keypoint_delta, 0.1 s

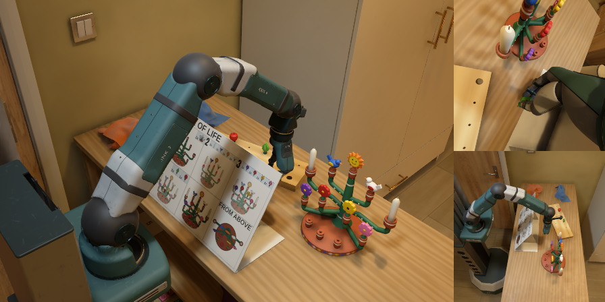R 144 876 1085, -34 81 47, 33 58 -75, 5, tips 16 37 124, 21 57 125, 4 57 125. Base. Camera 1015, 1 60 80, 100 -1 0

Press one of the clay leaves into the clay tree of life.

R500495485524511497512502502t501510497i499493497m500497499 B500500500
